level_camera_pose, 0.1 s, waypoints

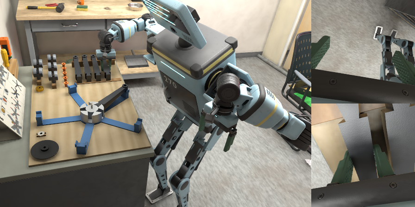R -227 875 1555, 0 100 0, -95 0 -31, 34. L 266 655 738, 0 100 0, -61 0 79, 110. Base. Camera 930, 5 58 81, 100 -9 0
R443719639500600500405500469034 L566664435500600500439500579110 B500500500

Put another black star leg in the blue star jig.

R443709639501600500405501470000
